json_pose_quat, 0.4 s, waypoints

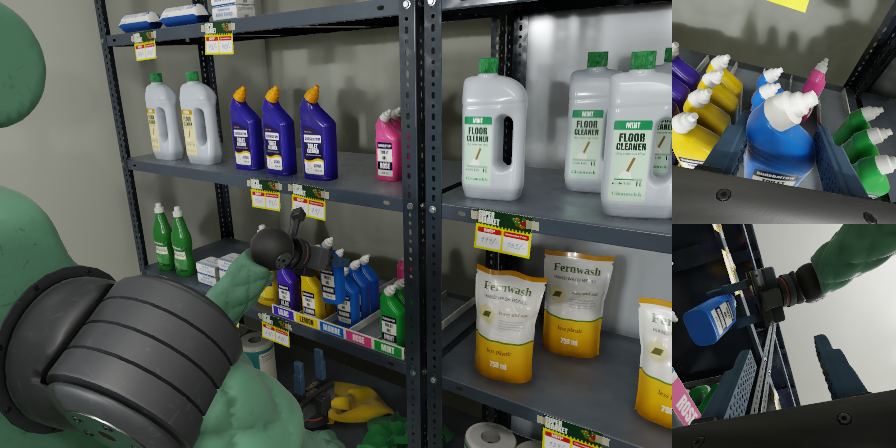R 713 -46 -1, 0 0 100, -97 26 0, 55. L 835 -63 195, 88 -22 -41, -25 -97 0, 55. Base. Camera -236 -583 642, 86 41 -29, 41 -91 -6
{"right": {"position": [0.713, -0.046, -0.001], "rotation": [0.793, 0.000, -0.001, 0.610], "gripper": 0.055}, "left": {"position": [0.835, -0.063, 0.195], "rotation": [0.066, 0.834, -0.106, 0.538], "gripper": 0.055}, "base": [0.000, 0.000, 0.000]}

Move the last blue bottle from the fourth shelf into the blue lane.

{"right": {"rotation": [0.793, 0.001, -0.001, 0.609]}, "left": {"position": [0.861, -0.058, 0.150], "rotation": [0.070, 0.830, -0.105, 0.543], "gripper": 0.045}}
